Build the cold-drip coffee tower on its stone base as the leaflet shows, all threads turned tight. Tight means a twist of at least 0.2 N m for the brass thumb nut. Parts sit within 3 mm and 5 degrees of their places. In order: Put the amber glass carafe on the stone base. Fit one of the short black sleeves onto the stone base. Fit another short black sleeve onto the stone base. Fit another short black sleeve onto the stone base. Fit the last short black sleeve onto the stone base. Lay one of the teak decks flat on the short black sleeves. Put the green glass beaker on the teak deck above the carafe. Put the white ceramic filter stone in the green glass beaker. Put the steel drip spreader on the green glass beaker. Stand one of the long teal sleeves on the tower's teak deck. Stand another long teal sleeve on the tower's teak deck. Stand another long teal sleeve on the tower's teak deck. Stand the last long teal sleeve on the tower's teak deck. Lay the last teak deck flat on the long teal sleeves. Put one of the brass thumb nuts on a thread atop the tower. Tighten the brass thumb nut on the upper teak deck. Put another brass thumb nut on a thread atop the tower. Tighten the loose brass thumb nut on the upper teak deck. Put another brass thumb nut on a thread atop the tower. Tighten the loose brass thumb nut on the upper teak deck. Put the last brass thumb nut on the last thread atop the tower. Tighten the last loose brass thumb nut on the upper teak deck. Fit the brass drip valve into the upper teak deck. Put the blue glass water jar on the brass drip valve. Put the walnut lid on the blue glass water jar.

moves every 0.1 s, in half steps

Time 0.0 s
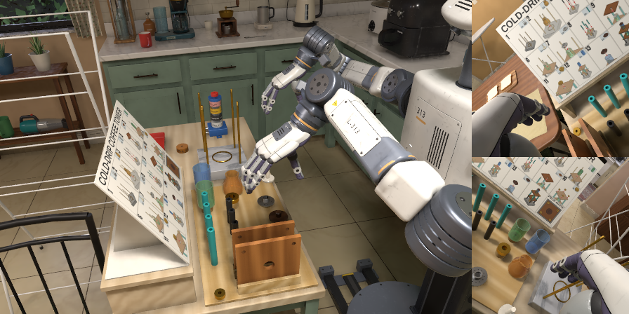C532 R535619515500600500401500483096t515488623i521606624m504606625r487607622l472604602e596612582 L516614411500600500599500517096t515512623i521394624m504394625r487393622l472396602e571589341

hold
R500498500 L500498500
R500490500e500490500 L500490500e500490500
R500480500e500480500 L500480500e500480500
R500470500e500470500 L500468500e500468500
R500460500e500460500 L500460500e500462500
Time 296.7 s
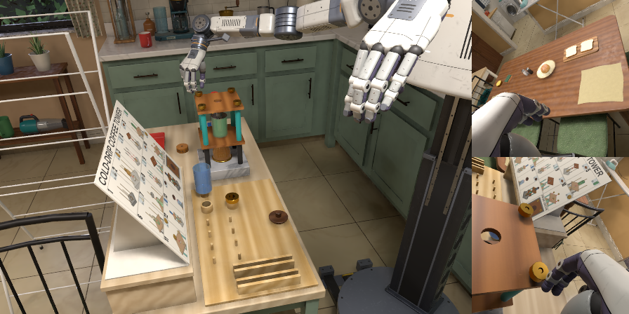C532 R460619569500600500453500412038t515519624i523568624m506575626r490540566l479539560e542565563 L550552372500600500577500564096t515512623i521394624m504394625r487393622l472396602e632527337

R502500443i500506501
R523502457i501507501e544522525
R530498471e541516523
R520498486i500501500
Ri500499500
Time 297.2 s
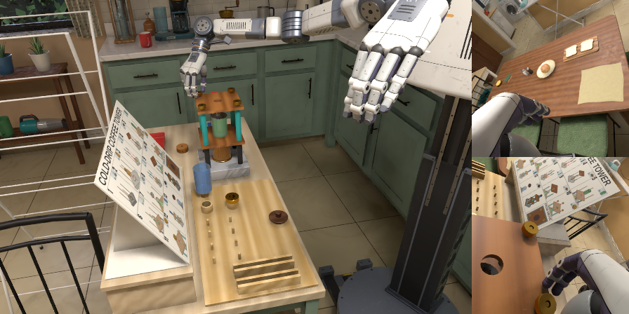C532 R463619560500600501453501412041t515519624i524575625m506575626r490540566l479539560e550569567 L550552371500600500577500564096t515512623i521394624m504394625r487393622l472396602e632527337

R499500498
Rt500505500i500495500m500494499
R500500500
Ri500495500m500495500
Rt500503500i500495500m500496500
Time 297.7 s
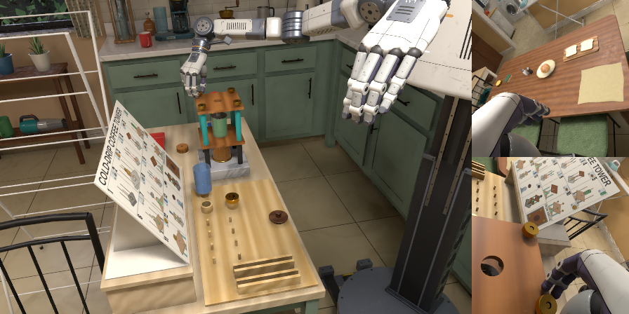C532 R463619559500600500453500412032t515523624i524571625m506569625r490540566l479539560e550569567 L549553371500600500577500564096t515512623i521394624m504394625r487393622l472396602e632527337

Rt500503500i500495500m500496500
Rt500503500i500495500m500495500
Rt500503500i500495500m500496500
Rt500504500i500495500m500501500
Rt501500500i500499500m500499500
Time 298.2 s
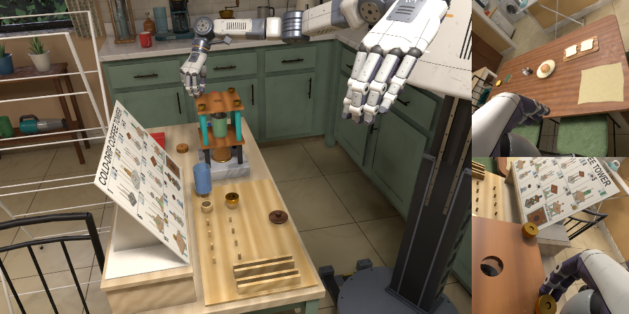C532 R463619559500600500453500412023t515527624i524563626m506565625r490540566l479539560e550569567 L549553371500600500577500564096t515512623i521394624m504394625r487393622l472396602e632527337

Rt501512497i499495498m500493498r500500499l500501499
Rt502522493i498489496m500488496r500500497l500500497
Rt502520494m500490496l501500497
R500500500t501522492i498488496m499489495r500500497l501500497
Ri498489496r500500497l501501497
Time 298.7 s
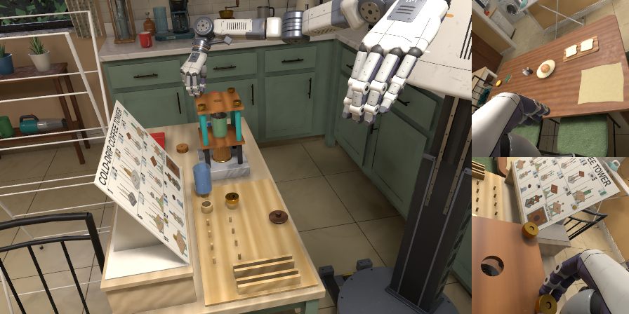C532 R463619559500600500453500412019t516529624i524562625m506564625r490540562l479539556e550569567 L549553371500600500577500564096t515512623i521394624m504394625r487393622l472396602e632527337

hold
Rt501521493r500500497l500500498
Rl500500498
Rr499501497l500500498
R500500500500510500500
R500500500500528500500l500501498
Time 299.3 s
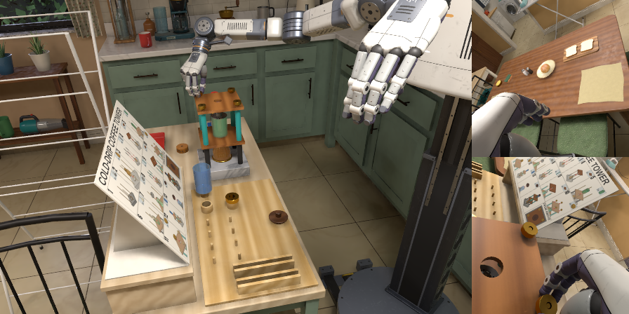C532 R463619559500600500450500414019t515529624i524562625m505563625r490541558l479540552e550570567 L549553371500600500577500564096t515512623i521394624m504394625r487393622l472396602e632527337

R500500500500544500500
R498498501500552500500r500501499l500501499
R498498501500552500500t504524491i498489496m500487494l500501499
R497500502501552502500t506527489i498487495m500484493r500501499
R497500502501552502500t507530488i498486495m500482492r500501499
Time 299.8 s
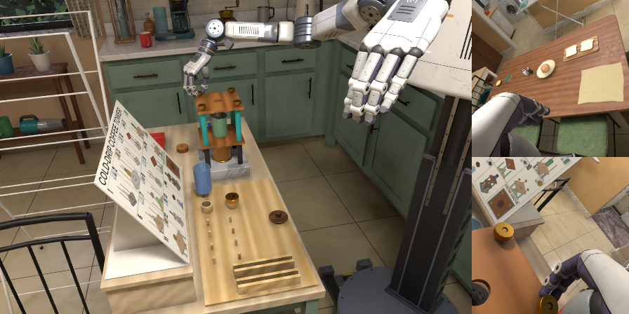C532 R463619559501600500422501438018t511530623i524561624m506565625r490542556l478542551e560575571 L549553371500600500577500564096t515512623i521394624m504394625r487393622l472396602e632527337

R497498502501554502500t508530487r500501499e535506512
R498498504498546501500t510530487m498482492
R498498504498534501500
R498498504500524500500
R498498504502520499500t513530487m498481491
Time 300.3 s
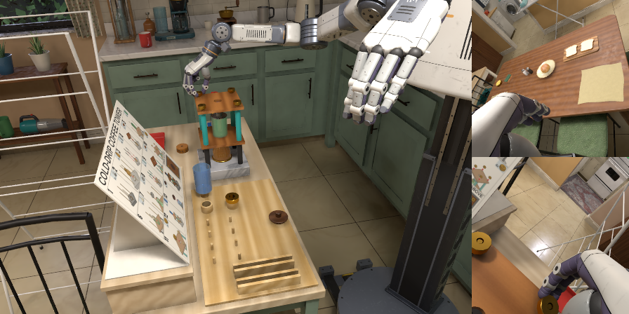C532 R463619559500600500405500468017t509530623i525559624m507565625r490543556l478542551e566577572 L549553371500600500577500564096t515512623i521394624m504394625r487393622l472396602e632527337

R498500504500518500500
R499500505500518500500t514530487i497489496
R499498505500520500500
R499500505502520499500t515531487m498480491
R499500505502520499500
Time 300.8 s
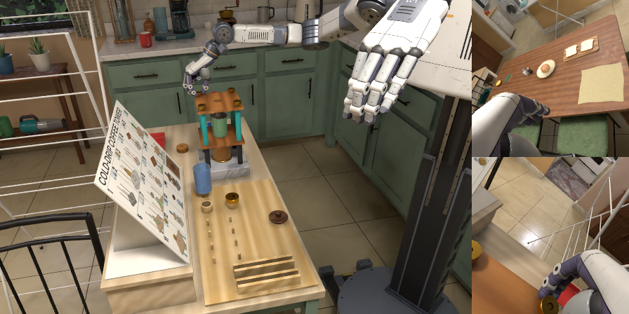C532 R463619558500600500402500482017t511530623i524559624m508566625r490543556l478542551e568577572 L549553371500600500577500564096t515512623i521394624m504394625r487393622l472396602e632527337

R501500502500496500500
hold
Rt515531487i497489495m497479490
hold
hold
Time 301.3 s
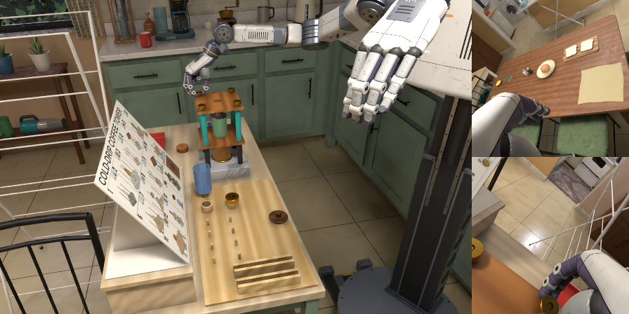C532 R463619559500600499402500478017t514530623i524559624m509566625r490543556l478542551e568577573 L549553371500600500577500564096t515512623i521394624m504394625r487393622l472396602e632527337

R499500503500480500500t508521493i498492497m497486494
R499500503500462500500t502505499i499498500m499496499
R498500501498466501500t499498500i500501500m500502500
R500500500t498497500i500503500m501504500
Rt498494500i500507500m501507500r500500501l500500501
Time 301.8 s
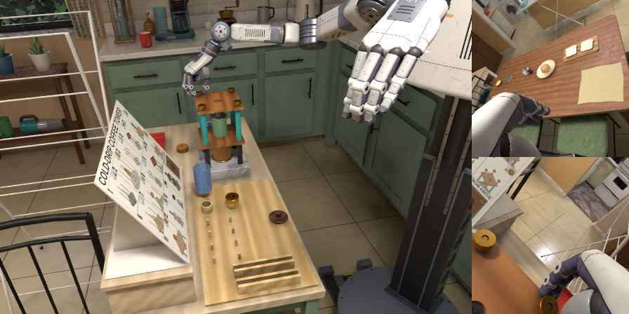C532 R463619559499600499408499460022t515527624i524561625m508567625r490543556l478542551e565577572 L549553371500600500577500564096t515512623i521394624m504394625r487393622l472396602e632527337

Rt499494500i500509500m499505500r500500503l500499503
Rt500496500m498501500r500497505l501497504
R501488497t501499500r500498506l500499504
R499466491502500499500i499501501r500499503l500499502
R498448469t501491501i499510501m499510500r500500502l500500502
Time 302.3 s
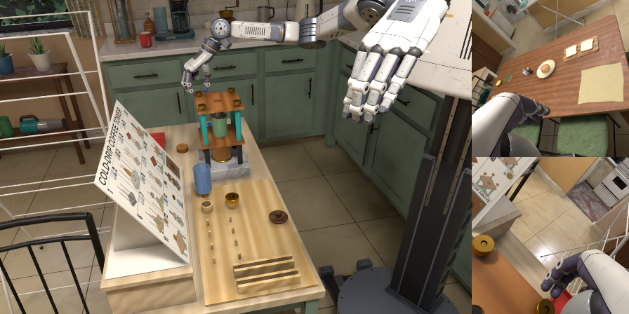C532 R463615558500600499408499460034t514522624i524571625m507571625r490540562l478540555e565576572 L549553371500600500577500564096t515512623i521394624m504394625r487393622l472396602e632527337

R502442435r500500502
R510456404m500508500l501500502
R519480385503500501500t500497500r500500502e498490504
R527506383r500500502l500500502
R534526386r500500502l500500502
